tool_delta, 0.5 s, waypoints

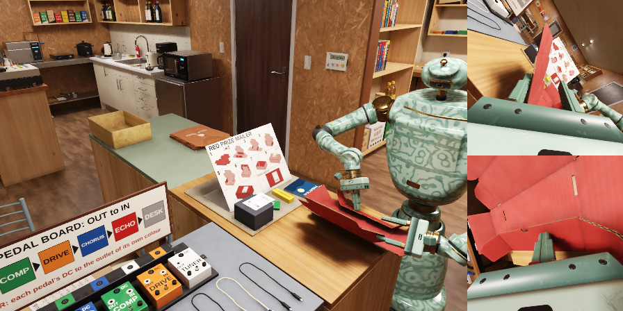R 500 776 1154, 4 83 -55, -59 46 66, 0. L 470 665 866, -83 4 56, 40 -67 63, 55. Base. Camera 814, -1 42 91, 100 2 0

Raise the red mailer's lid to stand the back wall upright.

R496502505500498500501 L491553507488476530499 B500500500
